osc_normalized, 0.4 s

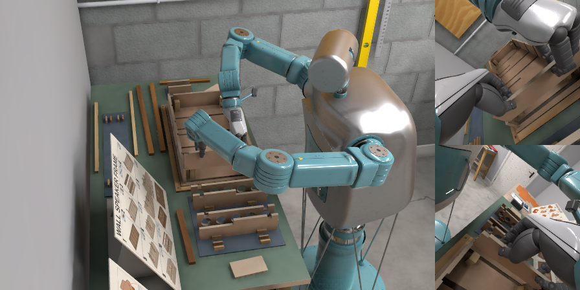R 396 -66 128, -1 2 -100, 5 100 2, 3, tips 15 34 124, 21 51 125, 4 52 125. L 521 -72 126, -3 -4 -100, 2 100 -4, 3, tips 16 -38 124, 21 -55 125, 6 -56 124. Base. Camera 742 1268 1197, -16 -78 -61, -98 20 1

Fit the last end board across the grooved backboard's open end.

[0.005, 0.007, -0.188, 0.018, -0.003, 0.001, 1.00, 0.000, 0.000, 0.000, 0.000, 0.000, 0.000, 0.000, 0.000, 0.000, 0.002, 0.003, -0.192, 0.016, -0.003, 0.001, 1.00, 0.000, 0.000, 0.000, 0.000, 0.000, 0.000, 0.000, 0.000, 0.000, 0.000, 0.000, 0.000]
